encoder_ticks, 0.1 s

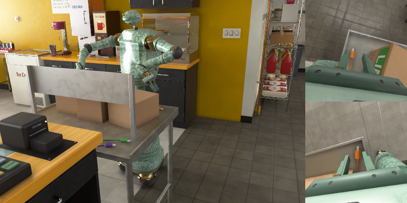R joints 75 42 -100 90 87 -89 -28, 492 -286 98, 16 -23 -96, -93 -36 -7, 38. L joints 63 82 -96 136 108 -133 44, 200 435 166, -24 51 -82, 90 43 0, 38. Torso joints 494. Base. Camera 1542 1886 750, -63 -70 -33, -74 67 -2
2903,2524,908,3070,3036,1037,1733,38,2768,2978,960,3600,3271,537,2554,38,494,0,0,2048

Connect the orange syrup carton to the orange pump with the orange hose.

2903,2490,899,3035,3056,1010,1743,38,2750,2923,868,3555,3150,641,2544,38,493,0,0,2048
